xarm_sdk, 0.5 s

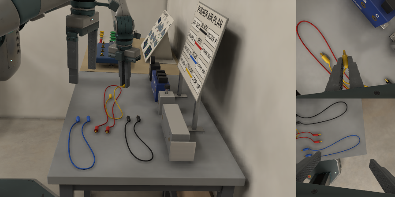R 437 -432 279, 0 0 -100, -29 -96 0, 128. L 576 6 85, 7 10 -99, 84 -55 0, 13. Base. Camera 519 -1403 604, 11 92 -38, 99 -8 7
right.set_servo_cartesian([437.0, -431.8, 278.7, -180.0, -0.1, -17.1])
right.set_gripper_position(850)
left.set_servo_cartesian([576.1, 6.4, 85.0, -179.9, -7.0, 56.8])
left.set_gripper_position(84)
base.move(0.0, 0.0, 0.0)

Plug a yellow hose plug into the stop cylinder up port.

right.set_servo_cartesian([436.7, -431.7, 278.6, -179.9, -0.1, -17.1])
left.set_servo_cartesian([607.2, -54.0, 84.9, -180.0, -7.1, 19.6])
left.set_gripper_position(2)
base.move(0.1, 0.1, 0.0)
